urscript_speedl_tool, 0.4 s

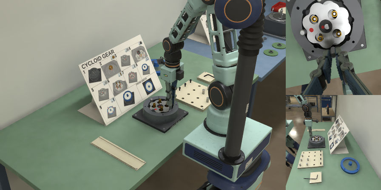R 124 969 1435, 0 100 0, 62 0 79, 11. Base. Camera 1064, 0 55 84, 100 0 0

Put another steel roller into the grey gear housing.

speedl(in_tool([0.000, -0.001, 0.010, 0.00, 0.00, 0.00]), a=5)
rq_move(255)
set_base([0.000, 0.000, 0.000])
